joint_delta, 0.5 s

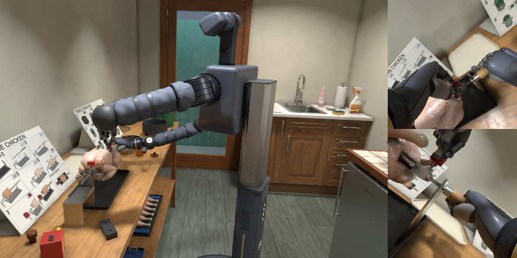R joints 37 6 -66 61 -97 -14 134, 631 134 81, 59 48 -65, 48 43 76, 0, tips 48 81 84, 20 39 67, 6 37 65, -9 35 64, -20 32 58. L joints 68 47 -82 112 37 -87 87, 545 211 176, -1 0 -100, -93 -37 1, 0, tips 18 -38 124, 16 -54 125, 7 -45 63, -10 -43 56, -22 -42 50. Torso joints 823. Base. Camera -395 1114 613, 45 -85 -27, -88 -48 4

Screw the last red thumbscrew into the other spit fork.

R489501523509467523525500t498507492i501501493m501503495r500503498l501503498 L500497501498499493507500t503471486i505526486m500500500r500500500l500500500 B500500500
